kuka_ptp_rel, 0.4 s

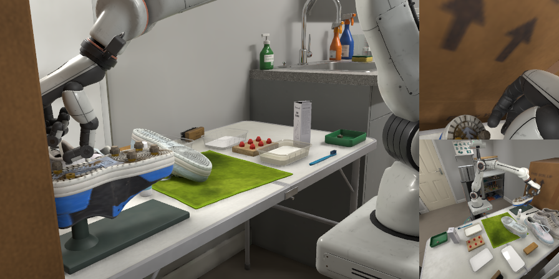R joints -47 17 89 -5 41 -18, 500 528 862, 0 3 -100, 62 78 2, 9, tips 24 45 155, 25 89 157, 9 61 105, -14 56 92, -30 56 84. Torso joints 282. Base. Camera -164 844 1072, 66 -71 -24, -73 -68 -3

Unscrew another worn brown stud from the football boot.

PTP_REL {A1 -5.43, A2 0.16, A3 0.31, A4 -27.61, A5 5.02, A6 39.65}
GRIP(8.2)
SET_thumb({thumb_x -0.1, thumb_y 0.5, thumb_z -1.0})
SET_ring({ring_x 0.0, ring_y 0.2, ring_z 1.2})
SET_little({little_x 0.0, little_y -1.0, little_z 0.9})
